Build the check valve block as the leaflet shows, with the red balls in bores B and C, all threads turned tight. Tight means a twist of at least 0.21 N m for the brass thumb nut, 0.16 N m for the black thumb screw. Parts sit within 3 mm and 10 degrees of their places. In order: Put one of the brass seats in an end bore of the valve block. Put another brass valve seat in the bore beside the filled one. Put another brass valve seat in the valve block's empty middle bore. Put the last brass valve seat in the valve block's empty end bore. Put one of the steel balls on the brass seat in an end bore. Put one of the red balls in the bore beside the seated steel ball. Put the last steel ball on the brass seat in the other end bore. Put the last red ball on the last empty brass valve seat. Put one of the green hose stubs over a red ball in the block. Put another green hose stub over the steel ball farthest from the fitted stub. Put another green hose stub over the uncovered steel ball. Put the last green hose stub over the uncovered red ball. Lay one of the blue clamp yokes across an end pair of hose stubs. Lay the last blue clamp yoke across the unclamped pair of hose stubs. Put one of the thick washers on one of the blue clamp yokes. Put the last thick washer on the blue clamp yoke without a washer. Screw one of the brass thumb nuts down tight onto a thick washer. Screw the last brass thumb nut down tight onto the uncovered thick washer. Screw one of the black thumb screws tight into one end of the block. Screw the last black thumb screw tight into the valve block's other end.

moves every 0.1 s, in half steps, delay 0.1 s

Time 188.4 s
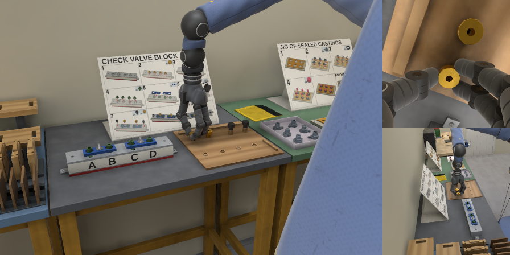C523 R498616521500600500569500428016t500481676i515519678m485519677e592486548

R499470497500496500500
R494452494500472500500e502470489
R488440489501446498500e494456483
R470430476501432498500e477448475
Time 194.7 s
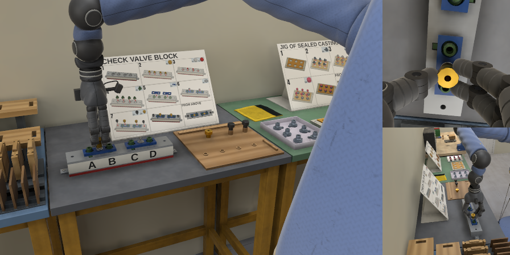C523 R428602479500600501525501403015t500480677i515517677m485517677e527495518

R502498492500598500500e498532508
R502498492500596500500e495528504
R502498492500592500500e496498495
R502498492500590500500e497490494
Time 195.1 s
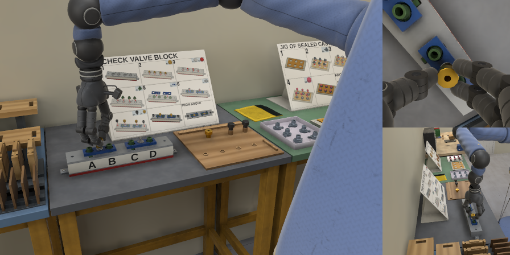C523 R429602479500600501454500411015t500480677i515517677m485517677e527499519

R501498491500590500500t500512496e499510502
R501498491499590502500e497508501
R501498491499590502500e498494496
R501498491500594500500e497506498
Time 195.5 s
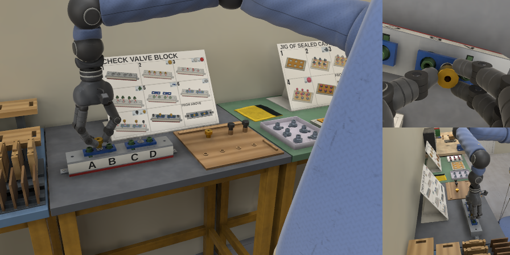C523 R429602479500600501409500458014t500480677i515517678m485517677e527498519

R499498490500596500500t500508497i500496498m500496498e496522502
R499500490499592502500t500502500i500499500m500499500e496498495
R499500490499590502500t500499500i500501500m500501500e499494497
R499498490500564500500t500497500i500502500m500502500e497504498
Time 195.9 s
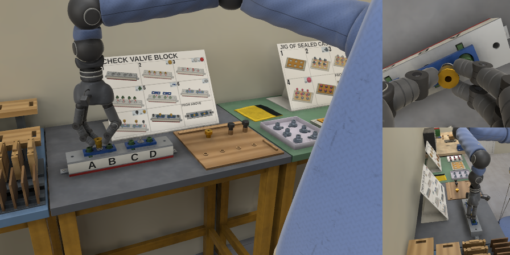C523 R429602479500600500402500517015t500480677i515518678m485518677e527498519

R499500495500528500500t500496500i500503500m500503500e497510501
Rt500495500i500505500m500503500
Ri500505500m500503500
R500496496500498500500m500503500
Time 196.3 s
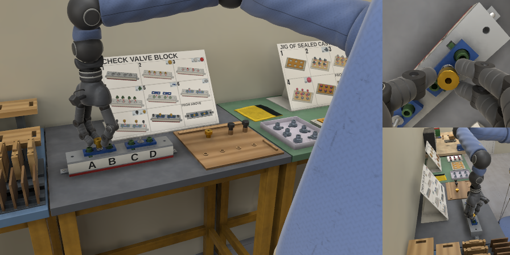C523 R429603478500600500411500545023t500476677i515521678m485522678e526498519

R499496497500470500500e500480493
R501498498500432500500m500501500
R501496498501408498500e497464485
R501498498501400498500
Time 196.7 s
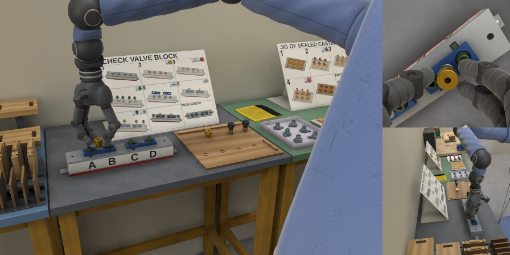C523 R429603478500600500401500514028t500474677i515524678m485525678e526493517

R498496499500398500500
R500498500500396500500e500472488
R500496500500396500500
R499496497500396500500e495466481
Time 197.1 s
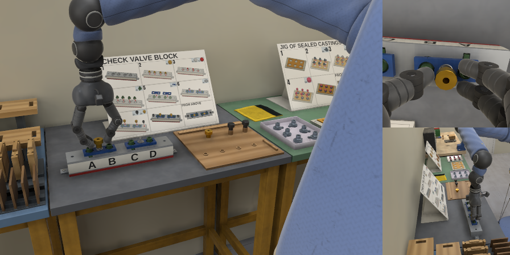C523 R429602478500600500413500451028t500474677i515524678m485525678e527488515

R498496499501398498500
R498498499501398498500
R499498497500398500500e496468479
R499498497500398500500
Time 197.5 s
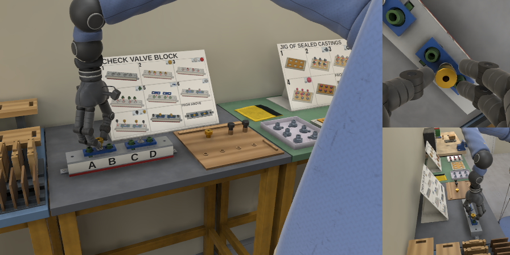C523 R428602479500600500471501404028t500474677i515524678m485525678e526480511

R499494497500398500500
R498496496500396500500e494466471
R498496496500394500500
R498498496500392500500
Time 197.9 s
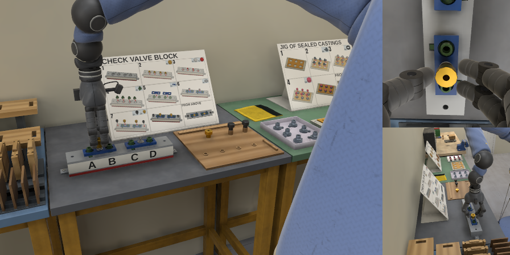C523 R428602479500600500544500410028t500473677i515524678m485525678e526472506

R499498497500394500500e490464465
R499496497502394501500
R500496496502392501500
R500496496501392498500
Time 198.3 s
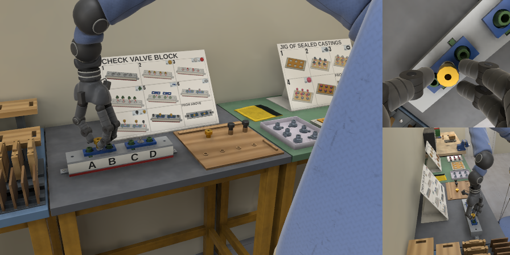C523 R428602478500600500595500468028t500473677i515524678m485525678e524462498

R502496497501390498500e488466452
R500496496500388500500
R500496496500388500500
R502498497500388500500
